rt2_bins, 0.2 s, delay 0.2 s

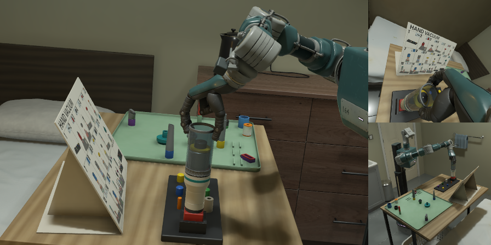R 571 169 257, 0 0 -100, 64 -76 0, 54, tips 15 12 124, 24 81 125, 7 80 126, -10 43 56, -22 42 51. Base. Camera 881 1192 615, -24 -92 -31, -97 23 7

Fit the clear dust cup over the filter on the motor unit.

0 128 128 129 128 126 210 86 129 125 128 128 131 128 128 132 128 128 128 130 128 127 129 128 128 128
